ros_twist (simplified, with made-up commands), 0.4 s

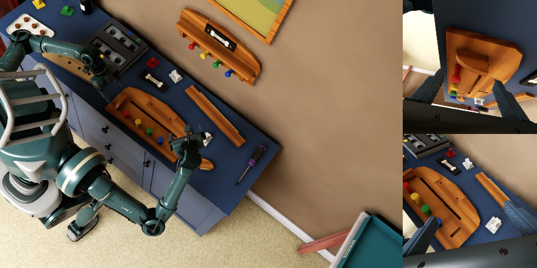R 438 -364 226, 59 50 -64, 78 -55 29, 110. L 420 -2 97, 2 -59 -81, 100 4 0, 80. Base. Camera -142 -619 1671, 39 13 -91, 62 -77 16

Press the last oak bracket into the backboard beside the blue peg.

right_twist: {linear: {x: 0.000, y: 0.000, z: 0.000}, angular: {x: 0.00, y: 0.00, z: 0.00}}
right_gripper: {position: 0.110}
left_twist: {linear: {x: 0.001, y: 0.000, z: 0.012}, angular: {x: 0.00, y: 0.00, z: 0.00}}
left_gripper: {position: 0.080}
cmd_vel: {linear: {x: 0.000, y: 0.000}, angular: {z: 0.000}}
